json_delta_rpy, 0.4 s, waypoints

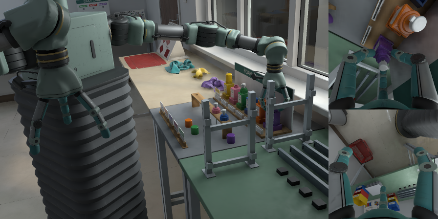R 437 -285 334, 0 0 -100, 0 100 0, 142, tips 0 -82 147, 71 41 147, -71 41 147. L 523 582 99, 0 0 -100, -45 90 0, 43, tips 0 29 146, 26 -15 146, -26 -15 146. Base. Camera 1024 -613 620, -63 68 -37, 76 65 -9

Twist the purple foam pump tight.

{"right": {"position": {"x": 0.2, "y": 0.3, "z": -0.1}}, "left": {"position": {"x": -0.2, "y": 0.5, "z": 0.1}, "rotation": {"roll": 0.0, "pitch": 0.0, "yaw": -0.1}, "grip": 0.12, "thumb": {"thumb_x": 0.0, "thumb_y": -4.1, "thumb_z": 0.1}, "index": {"index_x": -7.8, "index_y": 3.9, "index_z": 0.0}, "middle": {"middle_x": 8.0, "middle_y": 4.2, "middle_z": 0.0}}}
